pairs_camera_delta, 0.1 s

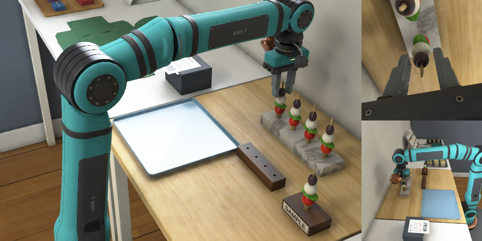R 277 -82 1381, 0 82 57, -90 24 -36, 33. Camera 834, 0 -82 -57

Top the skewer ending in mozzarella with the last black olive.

position x=-6 y=-29 z=-30 rotation rx=+2.0 ry=+12.5 rz=+9.2
